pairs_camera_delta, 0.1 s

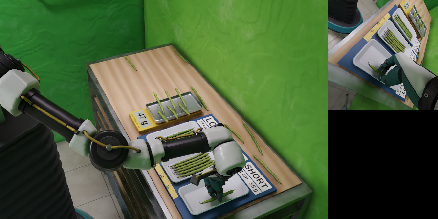R 166 270 1091, 25 86 44, -40 -33 86, 7, tips 15 35 124, 24 56 126, 6 57 126, -10 40 63, -22 39 57. Base. Camera 966, 0 -76 -65

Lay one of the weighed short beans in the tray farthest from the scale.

position x=+0 y=+3 z=+4 grip=-7 thumb thumb_x=+1 thumb_y=+4 thumb_z=-1 index index_x=+0 index_y=-2 index_z=+0 middle middle_x=+0 middle_y=-2 middle_z=-1 ring ring_x=+0 ring_y=+0 ring_z=+0 little little_x=+0 little_y=+0 little_z=+0 | base forward=+0 left=+0 turn_left=+0.0
